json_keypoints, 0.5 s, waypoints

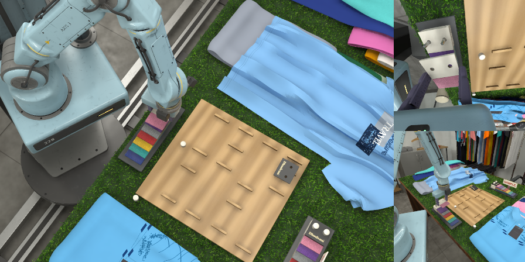R 308 279 857, 1 0 -100, 86 50 1, 57. Base. Camera 849 3 2179, -32 22 -92, 52 85 2
{"arm": {"points": [307.4, 278.9, 976.6, 275.2, 260.0, 856.3, 341.5, 298.7, 856.9]}, "base": [0.0, 0.0, 0.000]}

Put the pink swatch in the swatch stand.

{"arm": {"points": [302.0, 279.3, 969.2, 273.0, 264.5, 848.9, 332.9, 294.8, 849.5]}, "base": [-0.1, 0.0, 0.000]}
